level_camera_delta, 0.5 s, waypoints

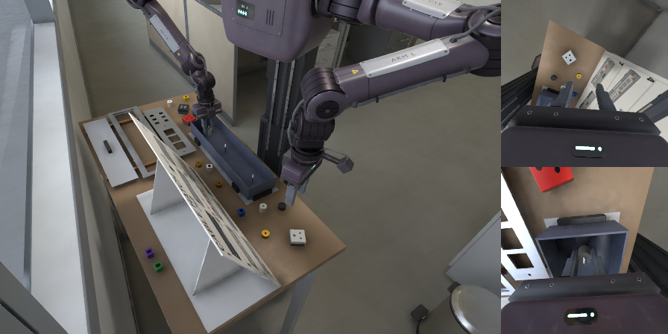R -126 792 1057, 7 99 -9, 83 0 56, 23. L 144 560 506, 0 100 0, -60 0 -80, 44. Base. Camera 830, 4 69 73, 100 -6 0

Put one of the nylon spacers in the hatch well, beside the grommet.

R500504500500500500519 L500500500 B500500500
